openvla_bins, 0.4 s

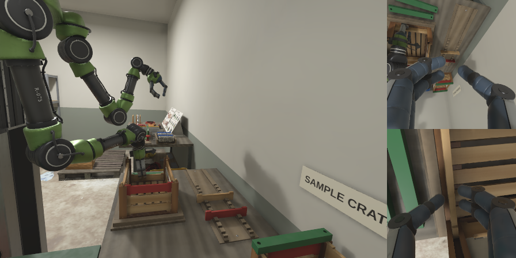R -263 235 979, 11 99 11, 26 7 -96, 19, tips 0 -18 146, 12 17 147, -12 17 147. L -199 -209 1156, 37 92 -17, 87 -28 41, 18, tips 0 18 145, 12 -17 146, -12 -17 146. Base. Camera 490, 6 -98 -18

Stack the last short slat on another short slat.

138 98 120 128 128 131 37 128 128 128 128 128 128 128 128 128 128 128 128 128 128 128 37 128 128 128 128 128 128 128 128 128 128 128 128
